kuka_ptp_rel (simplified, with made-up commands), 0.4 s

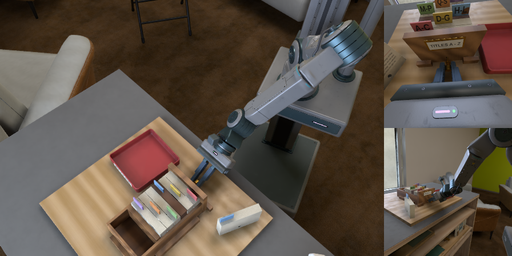R joints -27 39 -50 122 152 28 51, 638 -158 986, 76 -28 -59, -35 -94 0, 15. Torso joints 536. Base. Camera 1108 52 1997, -52 -25 -82, -44 90 0

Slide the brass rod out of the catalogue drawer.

PTP_REL {A1 -14.69, A2 2.90, A3 -13.29, A4 14.69, A5 4.02, A6 11.61, A7 1.77}
GRIP(0.0)
